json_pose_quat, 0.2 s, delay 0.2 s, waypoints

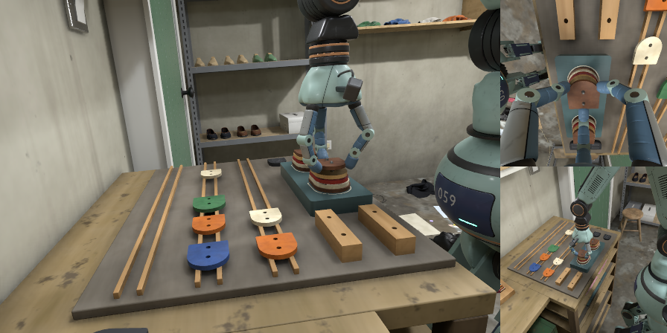R 342 47 84, 1 2 -100, 86 -51 -1, 46, tips 0 -31 146, 27 15 146, -26 15 146. Base. Camera 525 537 229, -10 -96 -28, -99 12 -7
{"arm": {"position": [0.342, 0.047, 0.084], "rotation": [0.008, -0.870, -0.493, -0.007], "gripper": 0.046, "thumb": [0.000, -0.031, 0.146], "index": [0.027, 0.015, 0.146], "middle": [-0.026, 0.015, 0.146]}, "base": [0.000, 0.000, 0.000]}

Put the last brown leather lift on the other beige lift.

{"arm": {"position": [0.342, 0.047, 0.074], "gripper": 0.031, "thumb": [0.000, -0.016, 0.141], "index": [0.009, 0.004, 0.138], "middle": [-0.009, 0.004, 0.139]}, "base": [0.000, -0.001, 0.000]}
